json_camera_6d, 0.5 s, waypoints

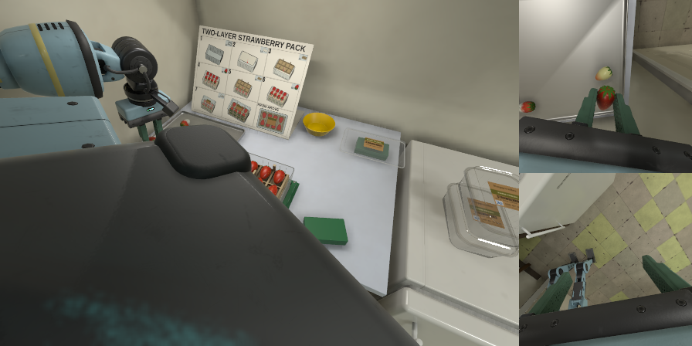R 426 382 103, 0 65 76, 60 61 -52, 110. L -290 -91 605, -17 67 72, -66 47 -59, 26. Base. Head 53 50. Camera 526, 0 -65 -76
{"right": {"position": [0.426, 0.382, 0.103], "rotation": [0.800, -0.457, 0.388, 0.600, 0.609, -0.519], "gripper": 0.110}, "left": {"position": [-0.290, -0.091, 0.605], "rotation": [0.733, 0.574, -0.365, -0.659, 0.468, -0.589], "gripper": 0.026}, "base": [0.000, 0.000, 0.000], "head": [0.928, 0.866]}

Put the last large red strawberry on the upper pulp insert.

{"right": {"position": [0.426, 0.382, 0.103], "rotation": [0.800, -0.457, 0.388, 0.600, 0.609, -0.519], "gripper": 0.110}, "left": {"position": [-0.167, -0.053, 0.575], "rotation": [0.075, 0.763, -0.642, -0.992, -0.006, -0.124], "gripper": 0.024}, "base": [0.000, 0.000, 0.000], "head": [0.927, 0.865]}
